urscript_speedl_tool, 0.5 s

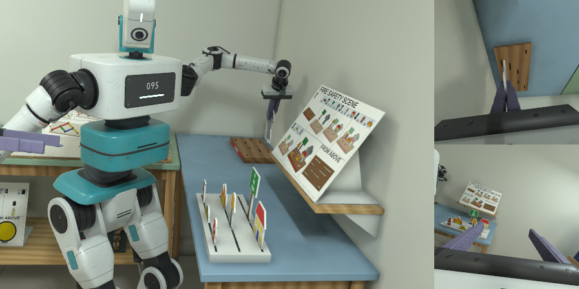R -336 295 855, 99 7 12, 14 -21 -97, 128. L 285 424 1880, -3 90 44, -98 6 -19, 5. Base. Camera 639, 3 29 96, 100 -9 0

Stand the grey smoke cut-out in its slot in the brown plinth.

speedl(in_tool([0.000, 0.000, 0.000, 0.00, 0.00, 0.00]), a=5) # right
rq_move(0) # right
speedl(in_tool([-0.002, -0.026, 0.108, 0.00, -0.04, 0.01]), a=5) # left
rq_move(255) # left
set_base([0.000, 0.000, 0.000])
